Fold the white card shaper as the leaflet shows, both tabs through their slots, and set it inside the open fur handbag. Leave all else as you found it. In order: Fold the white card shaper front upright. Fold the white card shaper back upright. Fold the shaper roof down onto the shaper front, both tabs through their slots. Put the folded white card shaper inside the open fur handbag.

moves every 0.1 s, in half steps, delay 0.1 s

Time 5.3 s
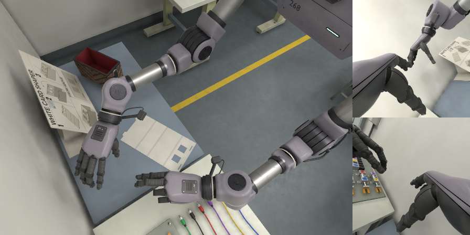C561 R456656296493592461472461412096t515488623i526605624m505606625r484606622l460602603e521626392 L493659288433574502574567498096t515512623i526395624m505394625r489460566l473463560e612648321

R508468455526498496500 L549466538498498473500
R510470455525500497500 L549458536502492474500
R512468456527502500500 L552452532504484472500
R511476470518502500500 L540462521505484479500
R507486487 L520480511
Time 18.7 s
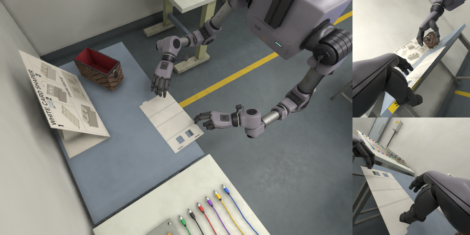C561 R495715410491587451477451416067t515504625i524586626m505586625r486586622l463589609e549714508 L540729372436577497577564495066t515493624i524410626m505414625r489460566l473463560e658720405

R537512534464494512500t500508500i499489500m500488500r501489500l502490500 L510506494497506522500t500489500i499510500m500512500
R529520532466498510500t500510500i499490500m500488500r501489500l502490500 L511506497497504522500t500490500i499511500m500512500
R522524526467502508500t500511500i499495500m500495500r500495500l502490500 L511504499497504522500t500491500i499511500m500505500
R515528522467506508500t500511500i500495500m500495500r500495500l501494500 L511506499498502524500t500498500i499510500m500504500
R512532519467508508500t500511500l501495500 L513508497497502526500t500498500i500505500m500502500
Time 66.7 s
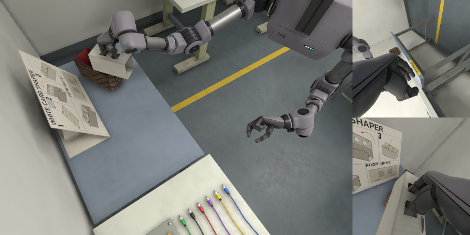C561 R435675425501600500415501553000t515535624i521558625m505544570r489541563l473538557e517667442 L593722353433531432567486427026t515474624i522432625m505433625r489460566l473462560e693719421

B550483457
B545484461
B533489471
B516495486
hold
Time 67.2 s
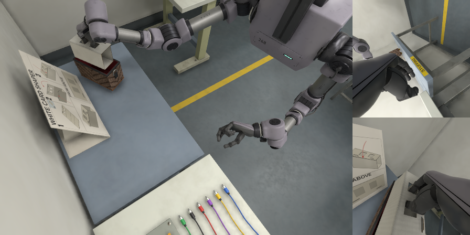C561 R410673439500600499424501564000t515535624i521558625m505544570r489541563l473538557e497667446 L557721346424530442557486419026t515474624i522432625m505433625r489460566l473462560e667719400

hold
hold
Rt501500500i500498499
hold
Rt501501500
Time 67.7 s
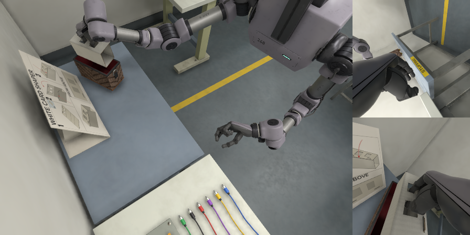C561 R411674440500600500424501565000t515535624i521557625m505544570r489541563l473538557e496667446 L557722346424530442556486419026t515474624i522432625m505433625r489460566l473462560e667719400

Ri500499500
Rt500502500
hold
hold
R501530494
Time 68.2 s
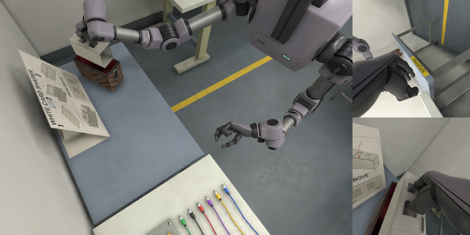C561 R410674440500600500424501565000t516535624i521557625m505544570r489541563l473538557e496667446 L557722346424530442556486419026t515474624i522432625m505433625r489460566l473462560e667719400

R502560490
R502582492
R502584496
R500586500
R500580500
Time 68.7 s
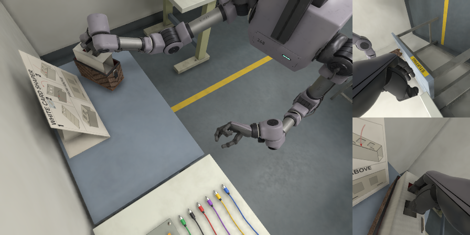C561 R411688439501600500424501565000t515535624i521557625m505544570r489541563l473538557e499674448 L557722346424530442556486419026t515474624i522432625m505433625r489460566l473462560e667719400

R498572499
R498560499
R498542499
R500530500
R500518500
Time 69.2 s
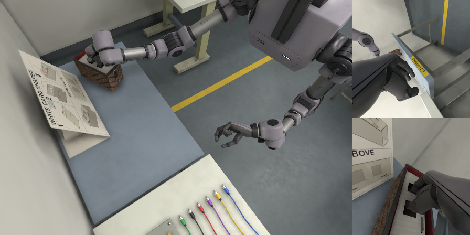C561 R411705439501600500424501565000t515535624i521557625m505544570r489541563l473538557e503681450 L557722346424530442556486419026t515474624i522432625m505433625r489460566l473462560e667719400

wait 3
Rt500501500i500499500
Rt500501500i500499500
Rt500499500i500501500
hold
Rt500498500i500502500
Ri500502500
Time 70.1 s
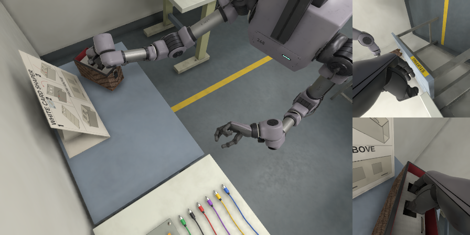C561 R411708439501600500424501565002t515534624i521558625m505544570r489541563l473538557e503682450 L557722346424530442556486419026t515474624i522432625m505433625r489460566l473462560e667719400

Rt500495500i500505500
Rt500491500i501509500m500500502r500500502l500500502
Rm500500503r500499503
Rm500500503l500500503
Rm500500502
Rr500500501l500500502
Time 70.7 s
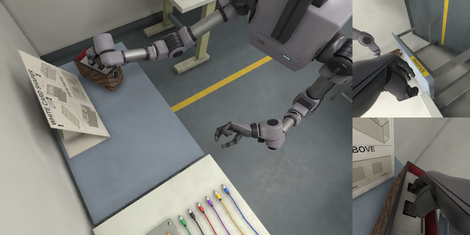C561 R411708439501600500424501565016t515525624i522568625m505544573r489540565l473538559e503682450 L557722346424530442556486419026t515474624i522432625m505433625r489460566l473462560e667719400

hold
hold
R500482500
R500464500
R497446501l500500499
R498434499
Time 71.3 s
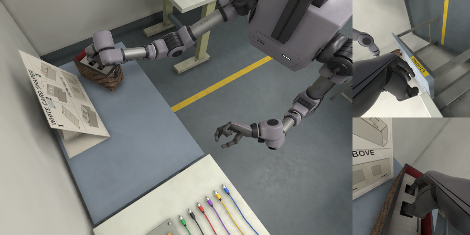C561 R411703439501600500424501565017t515524624i522568625m505544574r489540566l473538561e503681450 L557722346424530442556486419026t515474624i522432625m505433625r489460566l473462560e667719400

R500420500
R500406500
R500400500
R498404499
R500440500
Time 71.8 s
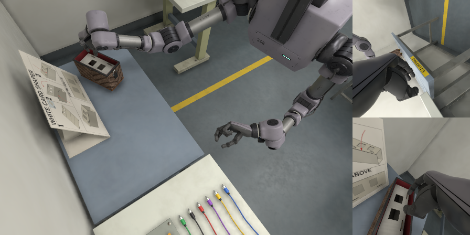C561 R410680439500600499424501565017t515524624i522568625m505544574r489540566l473537560e498671447 L557722346424530442556486419026t515474624i522432625m505433625r489460566l473462560e667719400

R500478500
hold
hold
hold
hold
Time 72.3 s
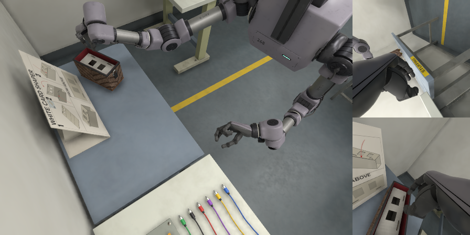C561 R410675439501600500424501565017t515524624i522568625m505544574r489540566l473537560e497667445 L557722346424530442556486419026t515474624i522432625m505433625r489460566l473462560e667719400

hold
hold
hold
hold
hold
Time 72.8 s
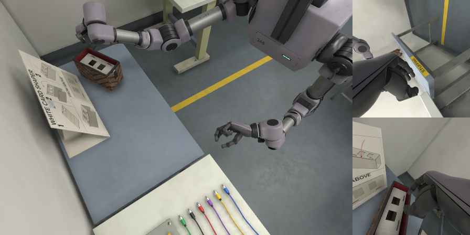C561 R410675439501600500424501565017t515524624i522568625m505544574r489540566l473537560e497667445 L557722346424530442556486419026t515474624i522432625m505433625r489460566l473462560e667719400

hold
hold
hold
hold
hold
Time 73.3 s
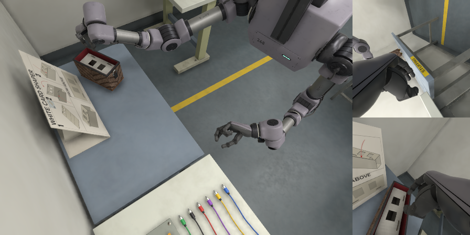C561 R410675439501600500424501565017t515524624i522568625m505544574r489540566l473537560e497667445 L557722346424530442556486419026t515474624i522432625m505433625r489460566l473462560e667719400

done
